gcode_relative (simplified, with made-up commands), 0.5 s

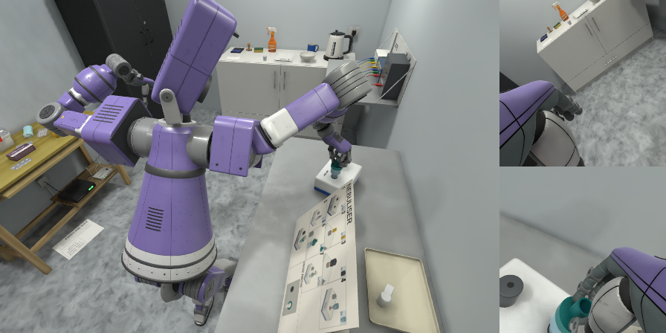R 385 -477 165, 2 -3 -100, -31 -95 3, 17, tips 15 32 123, 23 64 125, 5 63 125, -10 43 56. L 440 372 307, 0 0 -100, -100 0 0, 96, tips 15 12 123, 21 -106 124, 4 -106 125, -13 -107 122. Base. Camera -438 -383 814, 71 24 -66, 29 -96 -4

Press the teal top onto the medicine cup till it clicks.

T1 G91 G1 X-0.1 Y0.0 Z3.6 A0.0 B0.0 C0.0 S32.2
T1 M100 (thumb) 0.0 -9.9 0.5
T1 M100 (index) 0.1 7.3 0.3
T1 M100 (middle) 1.0 6.7 0.3
T1 M100 (ring) 0.0 -3.3 6.3
